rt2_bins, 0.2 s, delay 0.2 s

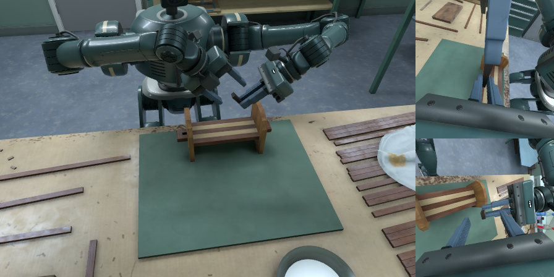R 418 118 260, -15 65 -75, 0 76 65, 66. L 414 162 217, 0 -77 -64, -100 0 0, 11. Base. Camera 1035 -25 735, -69 10 -72, 14 99 0

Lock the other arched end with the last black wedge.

0 128 133 121 125 127 128 194 128 128 128 128 128 128 255 128 128 128
